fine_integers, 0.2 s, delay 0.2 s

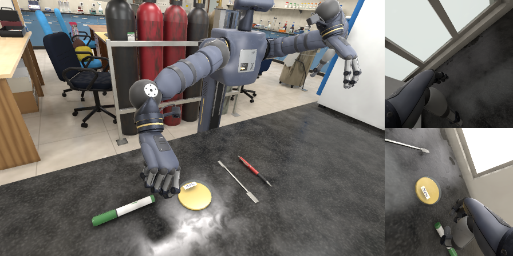R 580 -714 43, 10 -36 -93, 96 28 -1, 16, tips 17 25 106, 17 69 108, 6 44 74, -10 40 66, -21 39 59. L 561 -61 243, 0 0 -100, -100 0 0, 96, tips 15 12 123, 21 -106 124, 4 -106 125, -13 -107 122, -28 -104 102. Camera 866 -823 409, -70 48 -53, 52 85 9
58020,-71371,4286,16880,22563,-3352,1650,1701,2468,10642,1701,6885,10754,648,4351,7383,-951,4032,6578,-2124,3928,5914,56083,-6097,24279,22217,-22211,1,9600,1503,1196,12309,2112,-10565,12424,397,-10619,12530,-1257,-10691,12154,-2817,-10436,10223

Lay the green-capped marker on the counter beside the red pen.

57403,-77641,3235,19661,19649,-4609,1652,1698,2401,10621,1675,6868,10744,649,4359,7351,-952,4032,6584,-2092,3889,5882,56092,-6102,24272,22217,-22209,-3,9600,1503,1196,12309,2112,-10565,12424,397,-10619,12530,-1257,-10691,12154,-2817,-10436,10223
